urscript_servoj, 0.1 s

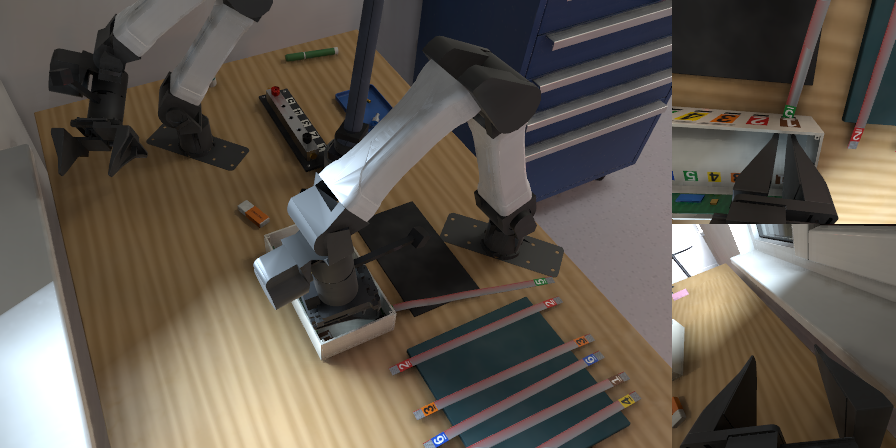R joints -57 -36 162 35 27 112, 286 -337 122, 83 35 -43, 39 -92 0, 75. L joints 36 20 107 61 92 -11, 282 155 19, -9 11 -99, 73 68 0, 12. Camera 747 297 773, -60 -26 -76, -41 91 0
servoj([-0.9967, -0.6365, 2.8210, 0.6061, 0.4793, 1.9570]) # right
rq_move(0) # right
servoj([0.6302, 0.3447, 1.8684, 1.0649, 1.6021, -0.1885]) # left
rq_move(215) # left

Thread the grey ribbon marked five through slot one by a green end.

servoj([0.6411, 0.3676, 1.8255, 1.0665, 1.6019, -0.1918]) # left
rq_move(223) # left
